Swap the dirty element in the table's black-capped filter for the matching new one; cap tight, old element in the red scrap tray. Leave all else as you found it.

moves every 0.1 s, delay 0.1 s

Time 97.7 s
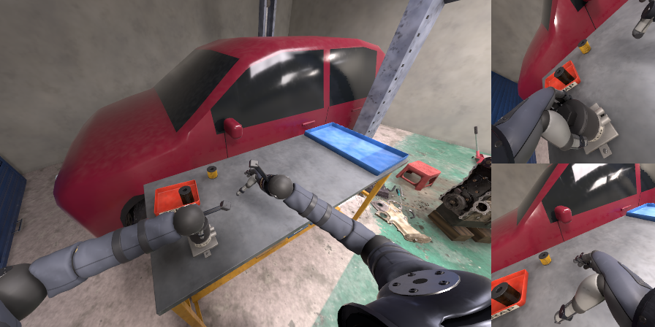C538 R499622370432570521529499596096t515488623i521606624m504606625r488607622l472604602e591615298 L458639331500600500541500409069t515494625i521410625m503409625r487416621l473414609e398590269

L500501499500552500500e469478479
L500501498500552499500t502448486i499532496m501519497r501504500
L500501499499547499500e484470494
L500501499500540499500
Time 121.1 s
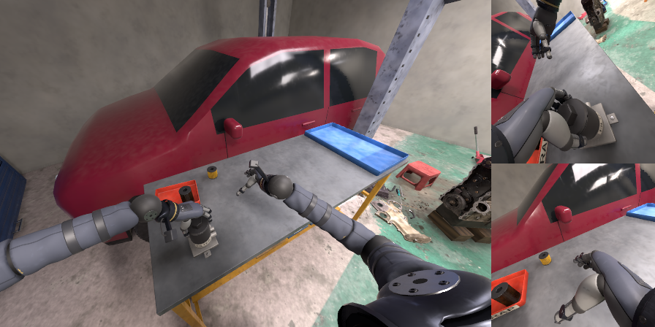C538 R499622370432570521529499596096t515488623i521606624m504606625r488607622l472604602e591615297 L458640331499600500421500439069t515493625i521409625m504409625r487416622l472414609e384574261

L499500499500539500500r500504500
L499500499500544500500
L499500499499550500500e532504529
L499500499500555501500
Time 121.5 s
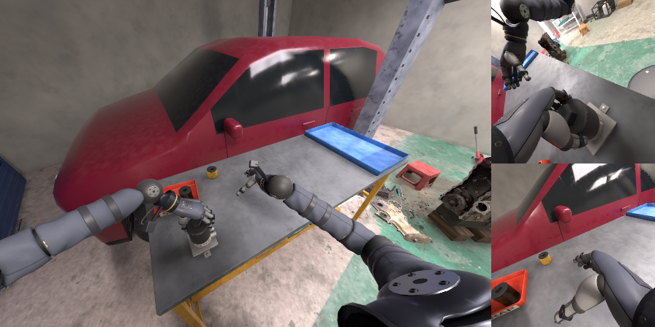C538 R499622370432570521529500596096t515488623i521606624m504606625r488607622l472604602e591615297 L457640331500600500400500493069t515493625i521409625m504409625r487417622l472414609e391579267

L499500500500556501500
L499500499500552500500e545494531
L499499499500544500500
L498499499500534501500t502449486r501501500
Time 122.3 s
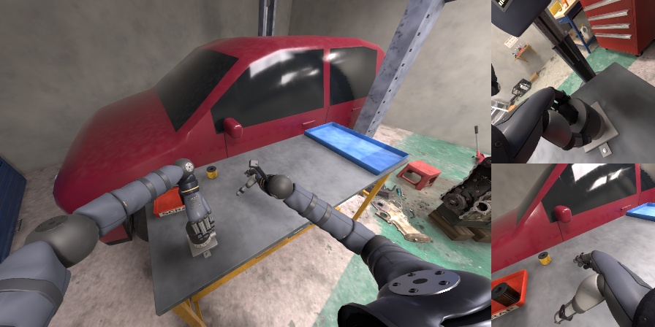C538 R499622370432570521529500596096t515488623i522606624m504606625r488607622l472604602e591615297 L458640331500600500453500588068t525493625i517409625m501412625r487417622l472414609e418576286

Lt487449486i504534496r500507499
hold
Lt485449486m505517498r500497500
Lt484449485
Lt483449485
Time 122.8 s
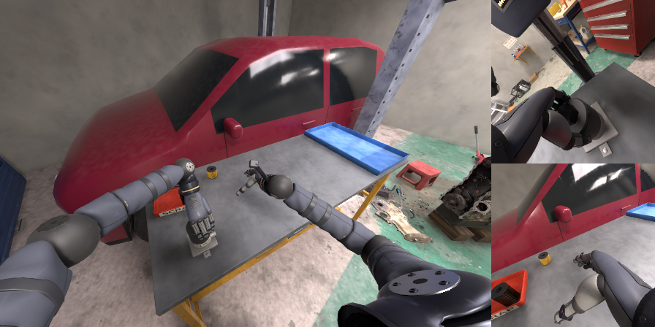C538 R499622370432570521529500596096t515488623i521606624m504606625r488607622l472604602e591615297 L458640331500600500453500588068t524493625i518409625m501412625r487418621l472414609e418576286

Lr501505500
Lr501507500
hold
Li504535496m506518497r500499500
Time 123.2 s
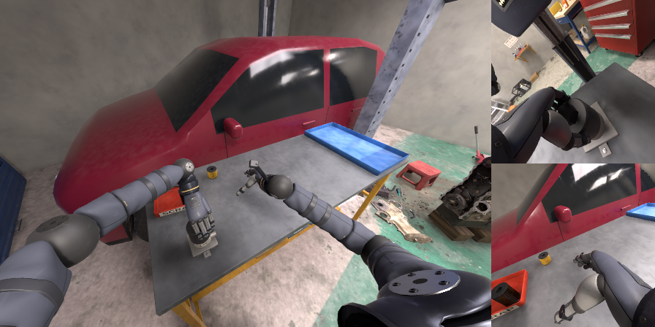C538 R499622370432570521529500596096t515488623i521606624m504606625r488607622l472604602e591615297 L458640332500600500451500587068t523493625i518409625m501411625r488418622l472414609e418576286

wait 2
Lr500505500
L496499497500506501500
Li504534496r500503500
Lr500497500
hold
L495499497
Lm505517497r501506499
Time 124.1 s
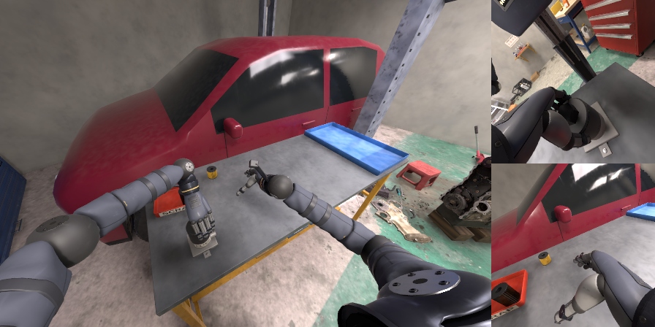C538 R499622370432570521529500596096t515488623i521606624m504606625r488607622l472604602e591615297 L458640332500600500451500587068t523493625i520409625m503411625r487416622l472414609e418576286

hold
Li503533496r500504500
Lt484448485i503534496m505518497r499496500
hold
hold
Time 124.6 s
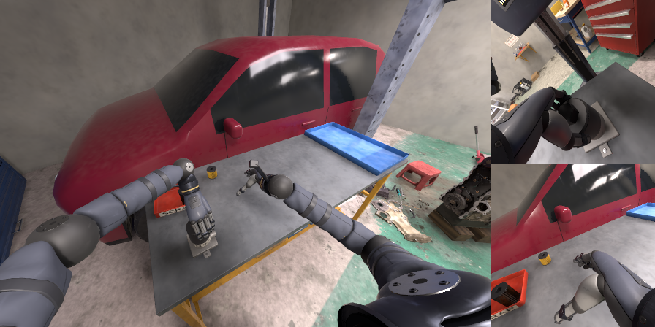C538 R499622370432570521529500596096t515488623i521606624m504606625r488607622l472604602e591615297 L458640332500600500451500587068t523493625i520409625m503411625r487417621l472414609e418576286

Li503533496m505517497r501507500
hold
hold
Lr499496500
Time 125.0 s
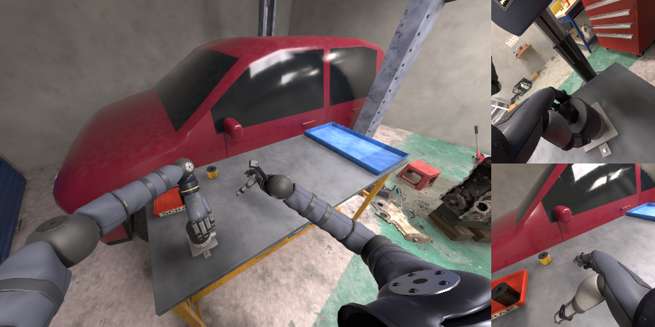C538 R499622370432570521529500596096t515488623i521606624m504606625r488607622l472604602e591615297 L458640332500600500451500587068t523493625i521409625m503411625r487420622l472414609e418576286

Lt490472497i501517500m502509499r500498500
Lt500499500i499500500m500501500r500501500
Lt500502500i500499500m500499500r501500500l500498500
Lt500502500i501497500m501497500r500498500
Lt500502500i501496500m501497500r500497500l500496500
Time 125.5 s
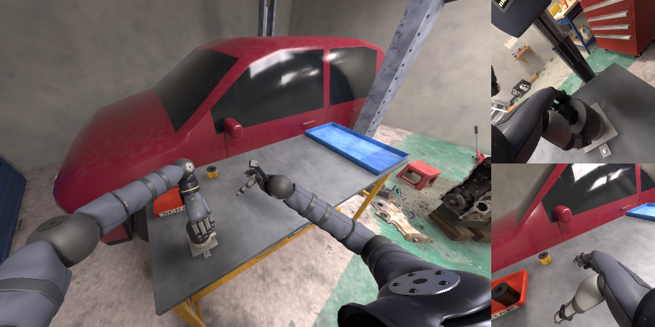C538 R499622370432570521529500596096t515488623i521606624m504606625r488607622l472604602e591615297 L457640331500600500453500588072t523496625i520407625m502409625r487418622l472414609e418576286

Lt499509499i500492500m501493500r500489500l500491497
Lt496512499i500490500m501489500r501484499l500488496
Lt494509499i500495500m500492500r501483499
Lt494503500i501501500m500498500r500492500
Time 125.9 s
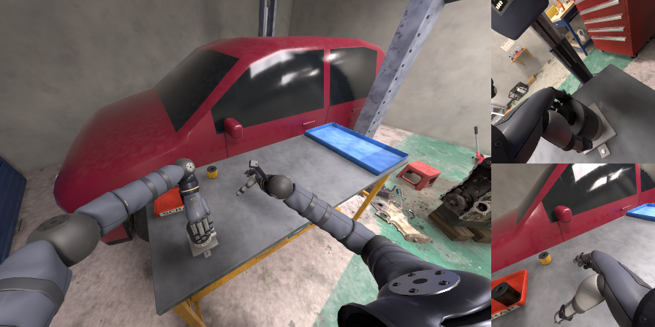C538 R499622370432570521529500596096t515488623i521606624m504606625r488607622l472604602e591615297 L457640331500600500456500590088t522504624i520399625m504402626r487407622l472406608e419576286

hold
L500496500t498505499i500496499m500495500r500495500l500493496
L500488500
L500478500i500496499
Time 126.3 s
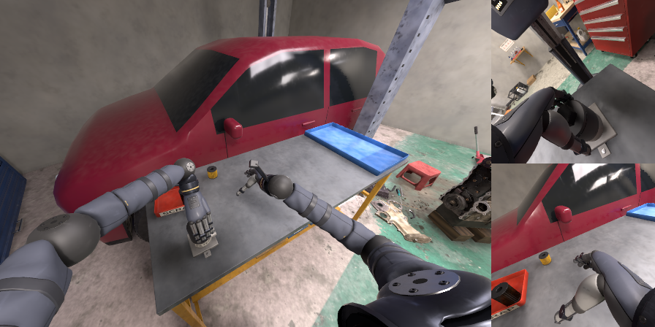C538 R499622370432570521529500596096t515488623i521606624m504606625r488607622l472604602e591615297 L457639331499600500456500590095t516508624i521398625m504399626r487398622l472401605e419576286

L500469500e494481502
L499464497502500500500l499498499
L496463492505500499500
L493469485509500499500
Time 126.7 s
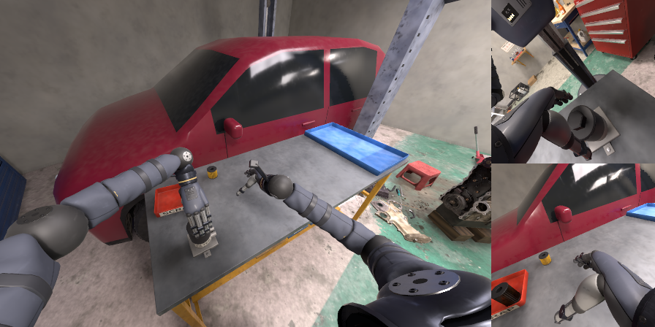C538 R499622370432570521529500596096t515488623i522606624m504606625r488607622l472604602e591615297 L457627331499600501456499590096t515512623i521395624m504394626r488393621l473397603e415569286

L489477479513500499500
L487485475515500499500
L487490474516500498500
L489493474516500498500
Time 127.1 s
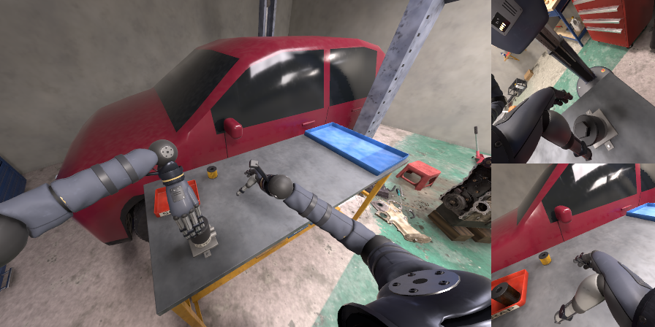C538 R499622370432570521528500596096t515488623i521606624m504606625r488607622l472604602e591615297 L453616324500598520456483588096t515513623i521394624m504394626r488393621l472396602e398563277

L489494475515500498500e466493466
L490495477514501499500e472496468
L492495481511501499500e479497474
L495497488507500499500e487498483
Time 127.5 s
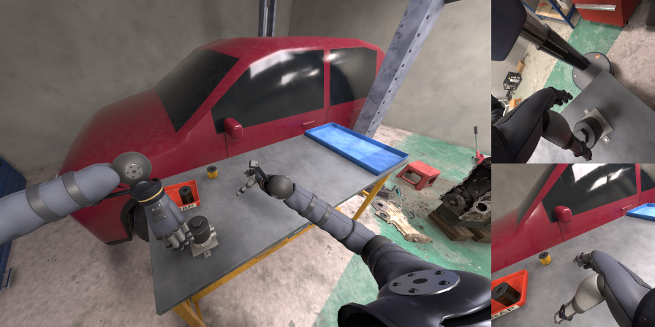C538 R499622370432570521528500596096t515488623i522606624m504606625r488607622l472604602e591615297 L448614314503591542455463582096t515513623i521394624m504394626r488393621l472396602e383562262

Re500500501 Le495501493
L500499500
hold
hold
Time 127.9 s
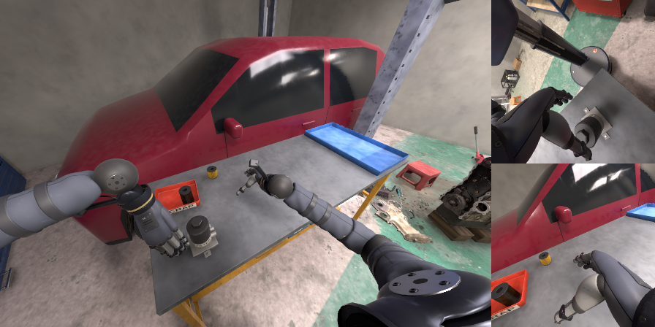C538 R499622370432570521529499596096t515488623i521606624m504606625r488607622l472604602e591615297 L447612311503588548455458579096t515513623i521394624m504394626r488393621l472396602e380561257

hold
hold
hold
hold
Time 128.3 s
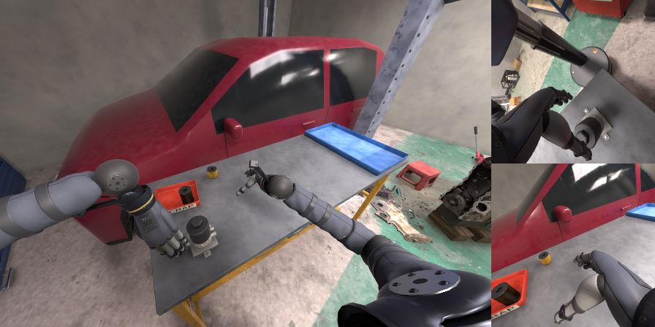C538 R499622370432570521529500596096t515488623i521606624m504606625r488607622l472604602e591615298 L447612311503588548455459579096t515513623i521394624m504394626r488393621l472396602e380562257

hold
L500500500
hold
hold
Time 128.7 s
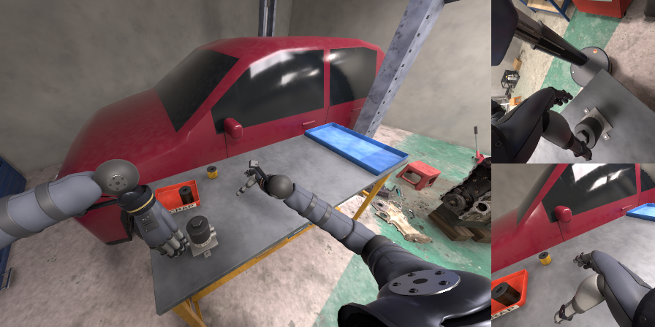C538 R499622370432570521529500596096t515488623i521606624m504606625r488607622l472604602e591615298 L447612311503588548455459579096t515513623i521394624m504394626r488393621l472396602e380561257

hold
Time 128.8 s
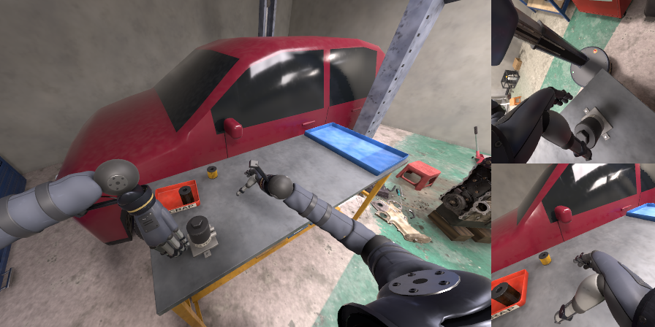C538 R499622370432570521529500596096t515488623i521606624m504606625r488607622l472604602e591615298 L447612311503588548455459579096t515513623i521394624m504394626r488393621l472396602e380561257

hold
hold
hold
hold
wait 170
done
